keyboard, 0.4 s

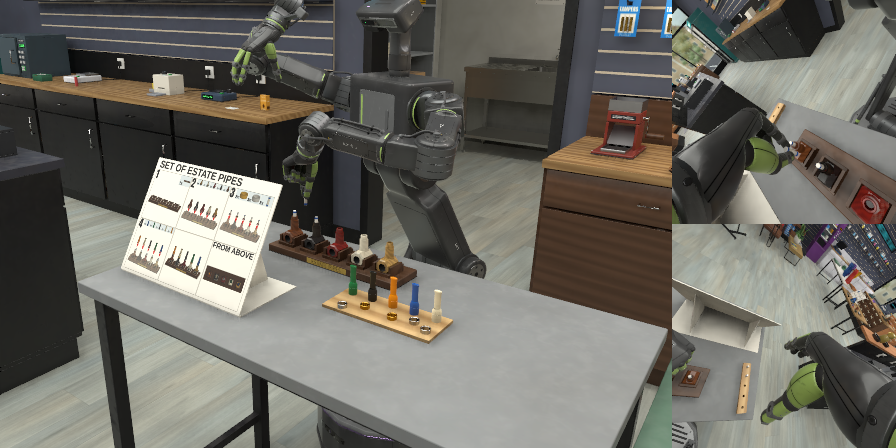R -206 194 1714, 0 100 0, -83 0 -55, 96, tips 15 -12 123, 21 106 124, 4 106 125, -13 107 122, -28 104 102. L -78 469 1563, -2 100 3, 40 4 -92, 0, tips 15 -38 125, 16 -58 126, 6 -44 69, -10 -41 62, -21 -40 55. Base. Camera 642, 0 34 94, 100 -1 0

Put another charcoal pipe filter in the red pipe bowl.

L> d69 r7 s53
